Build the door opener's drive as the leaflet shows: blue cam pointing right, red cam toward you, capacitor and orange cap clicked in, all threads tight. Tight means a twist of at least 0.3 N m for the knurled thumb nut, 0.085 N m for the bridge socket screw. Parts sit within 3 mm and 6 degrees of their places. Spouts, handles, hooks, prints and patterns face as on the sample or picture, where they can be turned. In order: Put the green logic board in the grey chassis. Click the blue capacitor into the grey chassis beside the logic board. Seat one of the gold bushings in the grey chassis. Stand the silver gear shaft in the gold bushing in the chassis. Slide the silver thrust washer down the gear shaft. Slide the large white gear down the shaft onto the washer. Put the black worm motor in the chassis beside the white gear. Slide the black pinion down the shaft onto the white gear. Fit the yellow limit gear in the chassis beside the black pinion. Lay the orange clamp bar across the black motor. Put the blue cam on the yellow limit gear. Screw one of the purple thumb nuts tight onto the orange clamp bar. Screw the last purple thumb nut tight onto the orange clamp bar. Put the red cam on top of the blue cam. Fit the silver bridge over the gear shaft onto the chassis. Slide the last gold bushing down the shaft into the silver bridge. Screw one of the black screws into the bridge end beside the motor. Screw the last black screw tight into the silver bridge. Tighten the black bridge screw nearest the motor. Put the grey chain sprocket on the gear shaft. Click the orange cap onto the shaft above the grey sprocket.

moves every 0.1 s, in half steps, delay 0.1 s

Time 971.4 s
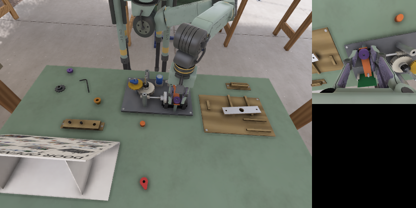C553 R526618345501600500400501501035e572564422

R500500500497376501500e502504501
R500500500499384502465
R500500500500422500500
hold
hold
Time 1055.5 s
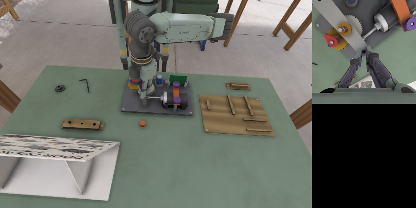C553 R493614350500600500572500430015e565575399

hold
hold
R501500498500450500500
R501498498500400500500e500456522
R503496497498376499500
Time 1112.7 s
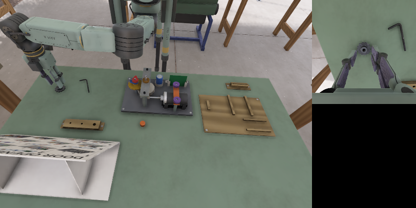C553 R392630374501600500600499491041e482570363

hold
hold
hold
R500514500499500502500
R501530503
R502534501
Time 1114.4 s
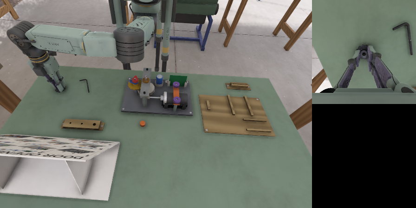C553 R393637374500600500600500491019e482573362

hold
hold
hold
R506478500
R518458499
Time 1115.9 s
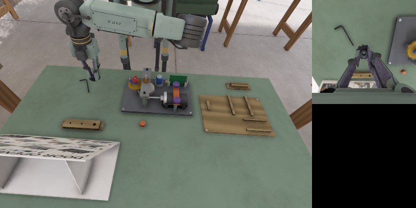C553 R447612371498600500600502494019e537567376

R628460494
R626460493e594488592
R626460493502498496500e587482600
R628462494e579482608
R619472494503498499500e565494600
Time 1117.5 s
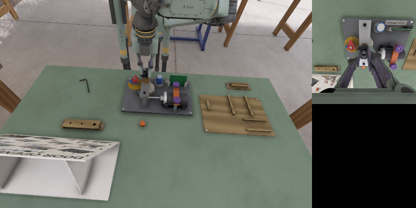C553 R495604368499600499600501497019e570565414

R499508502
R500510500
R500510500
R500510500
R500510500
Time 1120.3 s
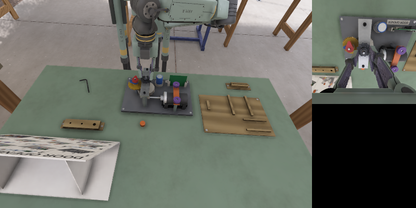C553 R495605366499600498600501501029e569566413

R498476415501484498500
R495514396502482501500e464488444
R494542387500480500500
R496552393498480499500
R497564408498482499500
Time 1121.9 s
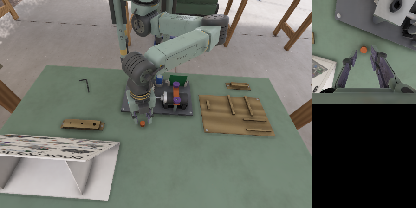C553 R492630328500600500595500530038e558574391

R499540502
R500530500
R500516500
hold
hold
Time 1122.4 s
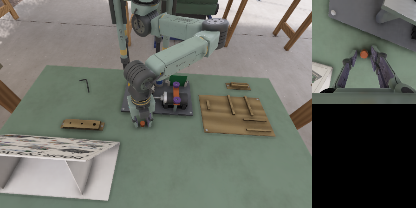C553 R492637328500600500595500531038e558577390

R500500500500500500472
hold
hold
hold
hold
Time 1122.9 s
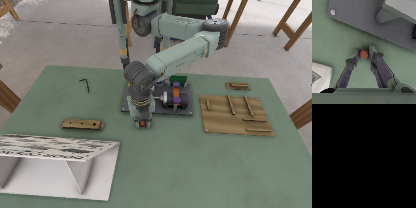C553 R492638328500600500595500531023e558577390

hold
hold
hold
hold
hold
R500478500
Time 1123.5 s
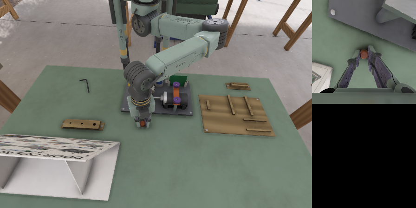C553 R492638328500600500595500531020e558577390

R500456500
R501426503
R500408506
R500396522
R502398542
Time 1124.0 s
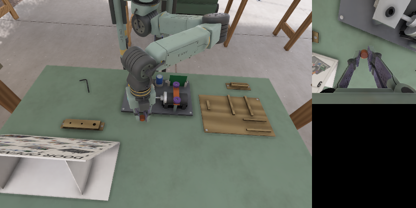C553 R492621329499600500595501531020e557568393

R504414571
R503432594
R505450610
R506464617e534480575
R504480612e531486571
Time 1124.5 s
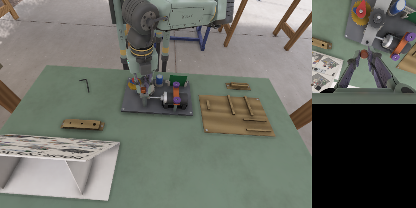C553 R494602351500600499595501531020e564560409

R503496594e528498559
R503516562e522510537
R501528529e514516514
R499524508e507510503
hold
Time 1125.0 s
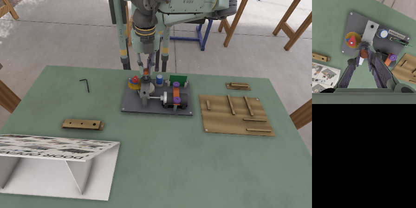C553 R495604368500600500595501530020e569561417

hold
hold
hold
R500500500499500502500
R499502502
R499506502497500501500
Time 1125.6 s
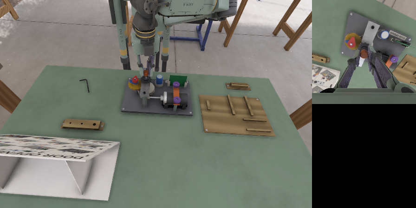C553 R495605368499600499595501531020e569562417

R500508500
R500510500
R500510500
R500512500
R500510500
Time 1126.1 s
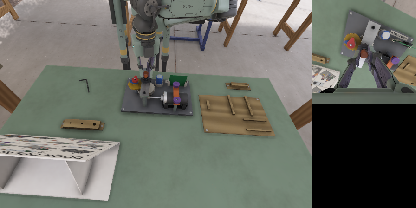C553 R494607368499600499595502531020e570563417

R500510500
R500510500
R500510500
R500512500
R500516500
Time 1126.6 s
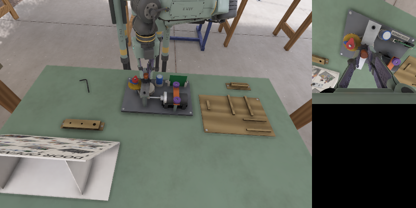C553 R494609368499600498595502531020e570563417

R500520500
hold
R501522498
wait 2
R500526500
R500532500
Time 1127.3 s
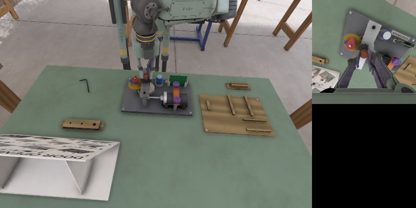C553 R494609368499600498595502531020e570564417

hold
hold
R501518498
R501506498
R501504498
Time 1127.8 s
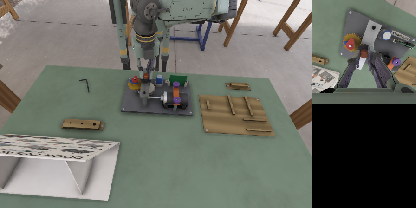C553 R494609368499600498595502531020e570564417

R500504500
hold
R500504500500500500511
hold
hold
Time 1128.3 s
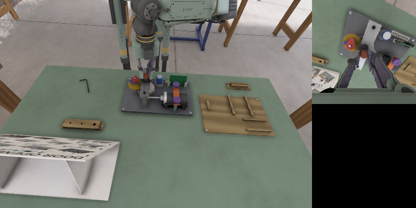C553 R494609368499600499595502530025e570564417

hold
hold
hold
R500480500
R500458500500500500529
R500434500
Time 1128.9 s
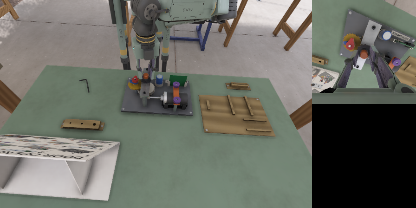C553 R495607368499600499595502531031e570562417

R500418500e483462504
R500410500e481458505
R500410500e480460502
R500432500e483470500
R500458500
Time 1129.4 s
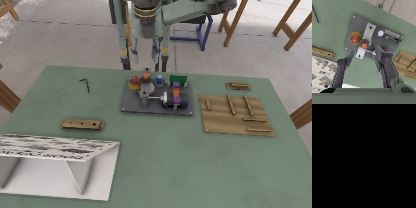C553 R495587368499600498595502530060e566555418

R500480500
hold
hold
hold
hold
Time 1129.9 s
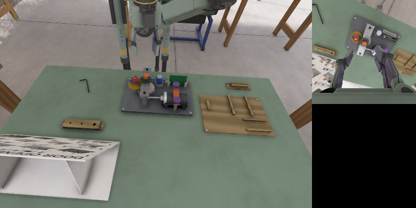C553 R495582368499600499595502530060e565552418

hold
hold
hold
hold
hold
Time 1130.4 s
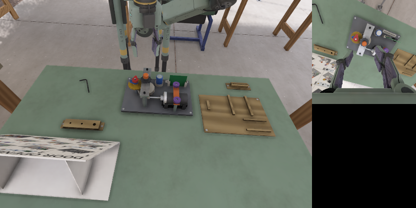C553 R495582368499600499595502530060e565552418

done
